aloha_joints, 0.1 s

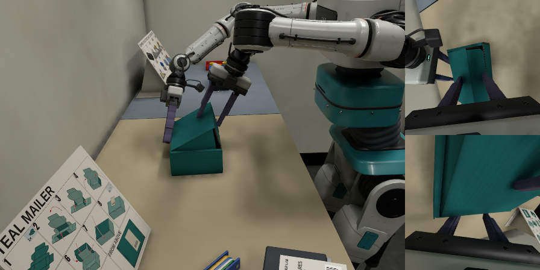R joints 92 18 -122 61 -43 39 11, 619 -29 857, 17 52 -84, -20 85 49, 64. L joints 98 3 -106 100 67 -80 16, 474 -38 925, 47 4 -88, -88 -7 -47, 60. Torso joints 376. Base. Camera 424 1029 1358, 7 -91 -42, -100 -5 -5
[1.704, 0.057, -1.848, 1.742, 1.173, -1.396, 0.274, 0.47, 1.599, 0.308, -2.121, 1.062, -0.759, 0.680, 0.195, 0.50, 0.376, 0.000, 0.000, 0.000]

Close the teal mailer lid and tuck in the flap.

[1.642, 0.085, -1.783, 1.591, 1.373, -1.370, 0.055, 0.44, 1.592, 0.306, -2.117, 1.051, -0.755, 0.685, 0.191, 0.50, 0.375, 0.000, 0.000, 0.000]
